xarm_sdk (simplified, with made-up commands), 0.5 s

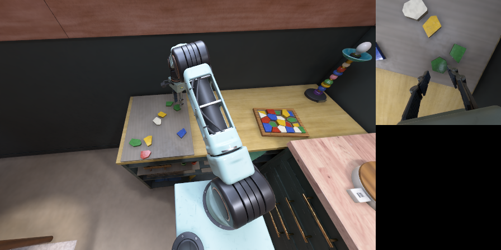R 652 127 894, 0 0 -100, 85 52 0, 54. Base. Head -6 54. Camera -8 128 1541, 58 -6 -81, -10 -100 0
arm.set_servo_cartesian([652.4, 126.8, 894.2, -179.8, 0.1, 121.5])
arm.set_gripper_position(335)
base.move(0.0, 0.0, 0.0)
head.move(-5.7, 54.4)

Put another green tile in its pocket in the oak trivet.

arm.set_servo_cartesian([654.1, 134.3, 877.9, -180.1, 0.0, 121.2])
base.move(0.0, 0.1, 0.0)
head.move(-5.8, 54.2)
